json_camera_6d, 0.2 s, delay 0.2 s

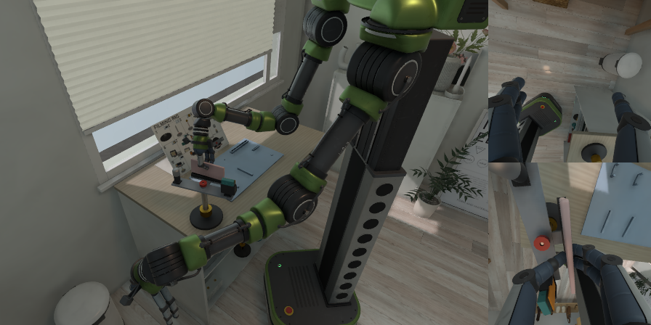R -150 11 1203, 12 75 65, 32 -65 69, 2, tips 0 -11 145, 12 9 147, -12 9 146. L -250 377 795, -10 82 57, -84 -37 39, 126, tips 0 75 145, 12 -74 147, -12 -74 147. Base. Camera 1803, 1 -80 -60
{"right": {"position": [-0.150, 0.011, 1.203], "rotation": [-0.941, -0.123, 0.316, 0.317, -0.654, 0.687], "gripper": 0.002, "thumb": [0.000, -0.011, 0.145], "index": [0.012, 0.009, 0.147], "middle": [-0.012, 0.009, 0.146]}, "left": {"position": [-0.250, 0.377, 0.795], "rotation": [-0.530, 0.441, -0.725, -0.842, -0.374, 0.388], "gripper": 0.126, "thumb": [0.000, 0.075, 0.145], "index": [0.012, -0.074, 0.147], "middle": [-0.012, -0.074, 0.147]}, "base": [0.000, 0.000, 0.000]}

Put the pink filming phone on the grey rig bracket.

{"right": {"position": [-0.146, 0.013, 1.203], "rotation": [-0.940, -0.113, 0.323, 0.315, -0.652, 0.690], "gripper": 0.000, "thumb": [0.000, 0.011, 0.133], "index": [0.012, -0.010, 0.138], "middle": [-0.012, -0.008, 0.137]}, "left": {"position": [-0.250, 0.377, 0.795], "rotation": [-0.530, 0.440, -0.725, -0.842, -0.375, 0.388], "gripper": 0.126, "thumb": [0.000, 0.075, 0.145], "index": [0.012, -0.074, 0.147], "middle": [-0.012, -0.074, 0.147]}, "base": [0.000, 0.000, 0.000]}
